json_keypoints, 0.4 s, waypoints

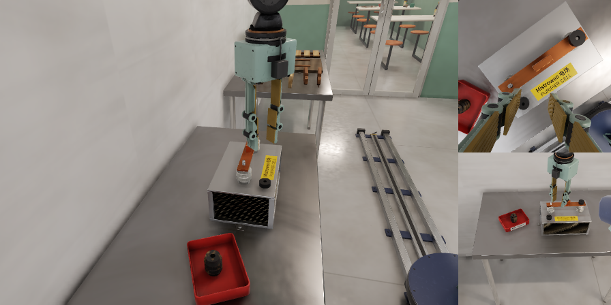R 852 223 239, 0 -1 -100, -68 -73 0, 52. Camera 771 916 599, 21 -84 -51, -97 -22 -3
{"arm": {"points": [852.1, 223.6, 358.9, 876.6, 249.1, 238.7, 827.7, 196.7, 239.0]}}

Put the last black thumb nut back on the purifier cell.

{"arm": {"points": [837.9, 266.1, 338.9, 841.3, 301.7, 218.9, 834.1, 230.3, 219.0]}}
